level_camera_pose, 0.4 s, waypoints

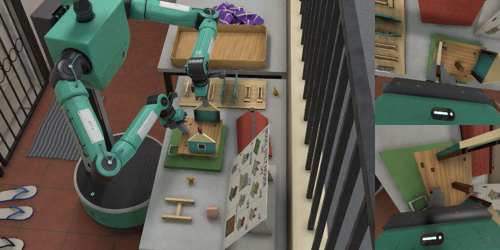R -132 1495 1338, 50 87 -2, 85 -49 -20, 0. L -37 1398 1405, 11 99 -2, -15 -1 -99, 7. Base. Camera 1595, -6 74 67, 100 8 0
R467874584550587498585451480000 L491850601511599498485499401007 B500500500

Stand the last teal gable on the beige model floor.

R467875584549587498585451480000 L491851601511599498485499401000
